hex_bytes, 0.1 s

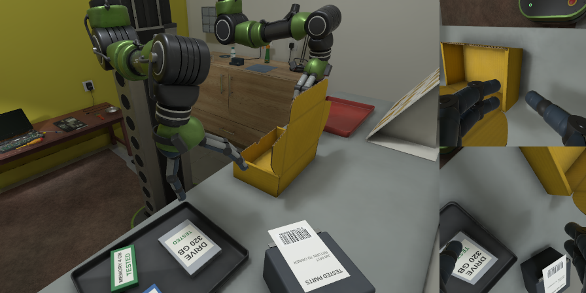R -28 319 406, 44 90 4, 88 -44 17, 125, tips 0 -71 145, 12 70 146, -12 71 147. L 247 302 734, -34 87 -37, 59 50 64, 30, tips 0 24 145, 12 -23 146, -12 -23 146. Base. Camera 435, -1 52 86, 100 3 0

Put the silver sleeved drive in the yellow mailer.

7717B38157F77469950108008008008008008008008008007FC801802800800800C43800800800800800800800800800800800800
